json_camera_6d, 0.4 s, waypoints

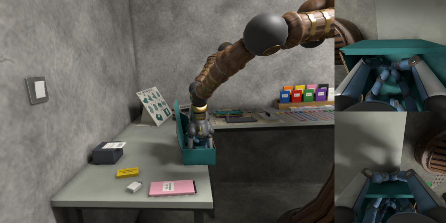R 173 160 1128, 6 99 9, 62 3 -78, 11, tips 0 -14 173, 10 -4 172, -4 17 171, -17 4 170. L 157 208 994, 5 97 24, -78 19 -59, 13, tips 0 16 172, 17 0 172, -2 -17 172, -18 0 173. Base. Camera 1236, -8 -97 -21
{"right": {"position": [0.173, 0.160, 1.128], "rotation": [0.780, -0.108, 0.617, 0.623, 0.033, -0.782], "gripper": 0.011, "thumb": [0.000, -0.014, 0.173], "index": [0.010, -0.004, 0.172], "middle": [-0.004, 0.017, 0.171], "ring": [-0.017, 0.004, 0.170]}, "left": {"position": [0.157, 0.208, 0.994], "rotation": [0.622, 0.153, -0.768, -0.781, 0.189, -0.595], "gripper": 0.013, "thumb": [0.000, 0.016, 0.172], "index": [0.017, 0.000, 0.172], "middle": [-0.002, -0.017, 0.172], "ring": [-0.018, 0.000, 0.173]}, "base": [0.000, 0.000, 0.000]}

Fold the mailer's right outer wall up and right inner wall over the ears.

{"right": {"position": [0.170, 0.148, 1.127], "rotation": [0.786, 0.017, 0.617, 0.616, -0.094, -0.782], "gripper": 0.000, "thumb": [0.000, -0.003, 0.166], "index": [-0.009, 0.000, 0.158], "middle": [0.000, 0.006, 0.163], "ring": [-0.006, 0.001, 0.163]}, "left": {"position": [0.163, 0.228, 0.996], "rotation": [0.621, 0.144, -0.770, -0.781, 0.194, -0.593], "gripper": 0.034, "thumb": [0.000, 0.027, 0.179], "index": [0.027, 0.000, 0.178], "middle": [0.000, -0.026, 0.178], "ring": [-0.027, 0.000, 0.178]}, "base": [0.000, 0.000, 0.001]}
